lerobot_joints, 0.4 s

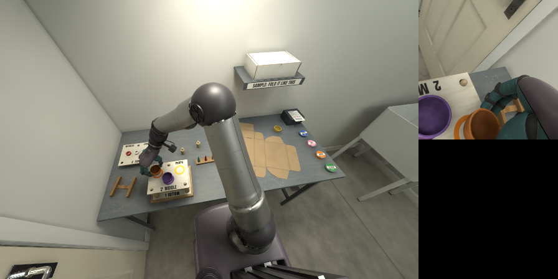R joints -24 38 13 93 35 56 -114, 378 349 161, 0 0 -100, -60 80 0, 44, tips 15 16 124, 24 75 126, 7 75 126, -10 42 56, -22 42 51. Torso joints 726. Base. Camera 17 142 786, 62 -11 -78, -17 -98 0
{"j1.pos": -24.0, "j2.pos": 38.4, "j3.pos": 13.3, "j4.pos": 93.3, "j5.pos": 35.3, "j6.pos": 56.5, "j7.pos": -114.3, "grip.pos": 46, "thumb_x.pos": 15.2, "thumb_y.pos": 16.3, "thumb_z.pos": 124.3, "index_x.pos": 24.3, "index_y.pos": 75.3, "index_z.pos": 125.6, "middle_x.pos": 6.6, "middle_y.pos": 75.1, "middle_z.pos": 125.6, "ring_x.pos": -10.0, "ring_y.pos": 42.1, "ring_z.pos": 56.1, "little_x.pos": -21.9, "little_y.pos": 41.9, "little_z.pos": 50.8, "t1.pos": 726.0, "forward.pos": 0.0, "left.pos": 0.0, "turn_left.pos": 0.0}

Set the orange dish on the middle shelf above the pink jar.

{"j1.pos": -23.4, "j2.pos": 40.2, "j3.pos": 13.9, "j4.pos": 93.4, "j5.pos": 35.8, "j6.pos": 55.3, "j7.pos": -115.9, "grip.pos": 30, "thumb_x.pos": 15.9, "thumb_y.pos": 28.2, "thumb_z.pos": 123.0, "index_x.pos": 23.1, "index_y.pos": 69.2, "index_z.pos": 124.9, "middle_x.pos": 6.5, "middle_y.pos": 69.4, "middle_z.pos": 124.1, "ring_x.pos": -10.1, "ring_y.pos": 42.3, "ring_z.pos": 56.0, "little_x.pos": -21.4, "little_y.pos": 41.5, "little_z.pos": 51.1, "t1.pos": 726.0, "forward.pos": 0.0, "left.pos": 0.1, "turn_left.pos": 0.0}
